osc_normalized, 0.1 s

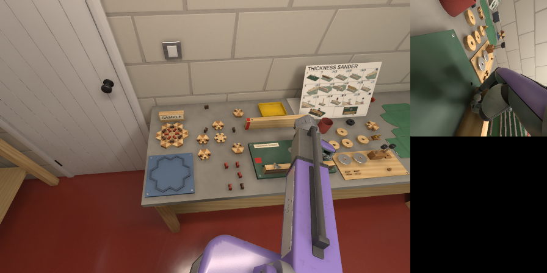R 632 -168 44, -45 -22 -87, 41 -91 1, 0, tips 15 33 121, 15 65 123, 7 32 73, -8 29 67, -17 31 57. Base. Camera 26 196 831, 57 20 -80, 33 -94 0

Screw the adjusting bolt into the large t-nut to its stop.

[0.000, -0.003, -0.001, 0.264, 0.133, 0.007, 0.79, 0.000, -0.042, 0.001, 0.000, 0.025, 0.000, 0.001, 0.011, 0.024, 0.000, 0.000, 0.019, -0.002, 0.000, 0.011, 0.000, 0.000, 0.000]
